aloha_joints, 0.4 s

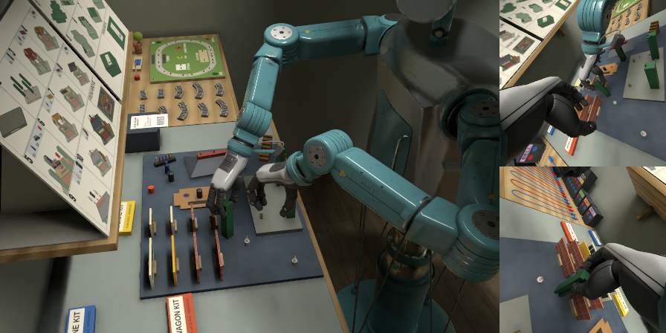R joints 95 7 -104 79 62 -44 47, 554 79 102, 4 3 -100, 77 64 5, 16, tips 15 32 124, 21 63 125, 4 63 125. L joints 84 66 -70 121 79 -61 16, 469 214 212, 4 -3 -100, -76 64 -5, 35, tips 15 -22 124, 21 -72 125, 4 -72 125. Torso joints 327. Base. Camera 634 1006 915, -12 -79 -60, -99 15 -1
[1.461, 1.145, -1.220, 2.108, 1.387, -1.071, 0.279, 0.36, 0.015, -0.022, 0.124, 0.021, -0.072, 0.125, 0.004, -0.072, 0.125, 1.655, 0.127, -1.821, 1.374, 1.086, -0.772, 0.827, 0.17, 0.015, 0.032, 0.124, 0.021, 0.063, 0.125, 0.004, 0.063, 0.125, 0.327, 0.000, 0.000, 0.000]

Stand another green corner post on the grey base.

[1.458, 1.144, -1.222, 2.106, 1.384, -1.068, 0.278, 0.36, 0.015, -0.023, 0.124, 0.021, -0.072, 0.126, 0.004, -0.072, 0.125, 1.738, 0.162, -1.803, 1.576, 0.977, -0.983, 1.170, 0.02, 0.016, 0.047, 0.120, 0.021, 0.054, 0.122, 0.005, 0.059, 0.124, 0.329, 0.000, 0.000, 0.000]
